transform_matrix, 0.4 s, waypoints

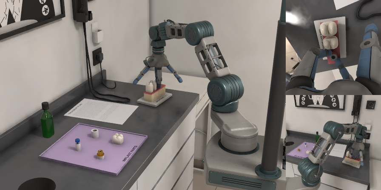R 513 -408 80, 0 0 -100, 42 -91 0, 20, tips 0 -20 157, 117 0 144, 0 19 157, -114 0 146. Camera -51 1443 837, 30 -87 -39, -95 -33 -1
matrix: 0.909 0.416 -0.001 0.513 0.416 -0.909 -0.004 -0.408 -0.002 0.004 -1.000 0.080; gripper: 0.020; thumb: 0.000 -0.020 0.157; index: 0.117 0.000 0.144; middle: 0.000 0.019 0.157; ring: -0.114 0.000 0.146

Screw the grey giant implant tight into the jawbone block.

matrix: 0.832 0.555 0.000 0.513 0.555 -0.832 -0.004 -0.407 -0.002 0.003 -1.000 0.081; gripper: 0.022; thumb: 0.000 -0.021 0.157; index: 0.115 0.000 0.145; middle: 0.000 0.021 0.157
